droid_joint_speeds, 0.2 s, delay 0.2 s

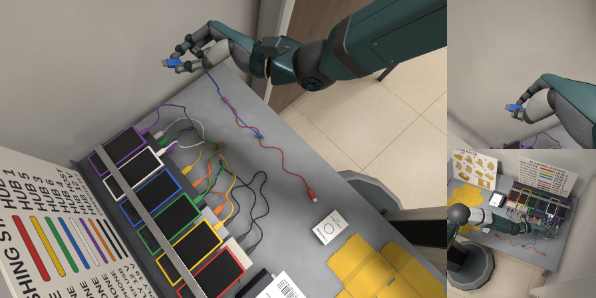R joints -30 47 100 -46 81, 677 394 366, 37 90 -25, 92 -38 0, 4, tips 14 34 125, 16 60 126, 6 45 62. Torso joints 814. Base. Camera 396 501 719, 27 -16 -95, -64 -77 -5

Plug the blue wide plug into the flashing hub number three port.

[-0.03, -0.07, -0.06, 0.13, 0.01, 1.00, 0.000, 0.000, 0.000, 0.000, 0.000, 0.000, 0.000, 0.000, 0.000, 0.000, 0.000, 0.000, 0.00]
